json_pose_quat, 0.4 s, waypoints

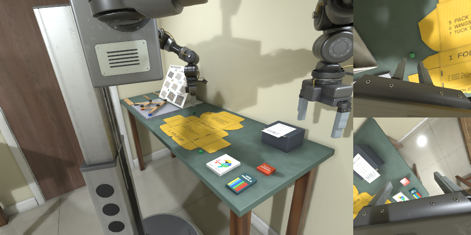R 553 -212 1000, 0 0 -100, 0 -100 0, 110. L 332 489 872, 0 0 -100, -14 -99 0, 30. Base. Camera 112 -646 1261, 8 92 -38, 99 -13 -10
{"right": {"position": [0.553, -0.212, 1.000], "rotation": [0.000, 1.000, 0.000, 0.000], "gripper": 0.110}, "left": {"position": [0.332, 0.489, 0.872], "rotation": [0.000, -0.997, 0.071, 0.002], "gripper": 0.030}, "base": [0.000, 0.000, 0.000]}

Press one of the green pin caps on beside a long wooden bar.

{"left": {"position": [0.332, 0.488, 0.814], "rotation": [0.002, -0.997, 0.071, -0.002]}}
